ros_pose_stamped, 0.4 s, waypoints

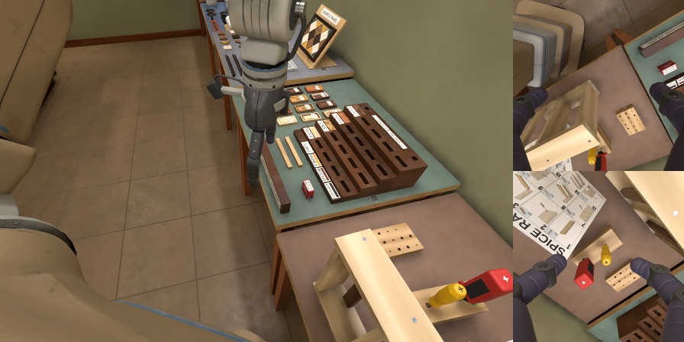R 325 -261 415, 0 0 -100, 0 100 0, 62, tips 0 -40 146, 0 39 146. L 362 195 422, -1 -1 -100, 96 28 -1, 100, tips 0 59 146, 0 -58 146. Base. Camera 85 41 739, 57 35 -74, 52 -86 0
right_pose: {position: {x: 0.3254, y: -0.2611, z: 0.4153}, orientation: {x: -0.002, y: -1.000, z: 0.002, w: 0.001}}
right_gripper: {position: 0.0622}
right_thumb: {thumb_x: 0.0000, thumb_y: -0.0396, thumb_z: 0.1462}
right_index: {index_x: 0.0000, index_y: 0.0393, index_z: 0.1463}
left_pose: {position: {x: 0.3618, y: 0.1951, z: 0.4220}, orientation: {x: -0.602, y: -0.799, z: 0.005, w: 0.000}}
left_gripper: {position: 0.1003}
left_thumb: {thumb_x: 0.0000, thumb_y: 0.0586, thumb_z: 0.1462}
left_index: {index_x: 0.0000, index_y: -0.0583, index_z: 0.1461}
base: {forward: 0.0000, left: 0.0000, turn_left: 0.000}

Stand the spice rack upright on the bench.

right_pose: {position: {x: 0.3244, y: -0.2611, z: 0.4155}, orientation: {x: -0.002, y: -1.000, z: 0.002, w: 0.001}}
right_gripper: {position: 0.0620}
right_index: {index_x: 0.0000, index_y: 0.0400, index_z: 0.1461}
left_pose: {position: {x: 0.3608, y: 0.1951, z: 0.4223}, orientation: {x: -0.602, y: -0.799, z: 0.004, w: -0.001}}
left_gripper: {position: 0.0999}
left_thumb: {thumb_x: 0.0000, thumb_y: 0.0586, thumb_z: 0.1463}
left_index: {index_x: 0.0000, index_y: -0.0579, index_z: 0.1461}
base: {forward: -0.0179, left: -0.0005, turn_left: -0.124}
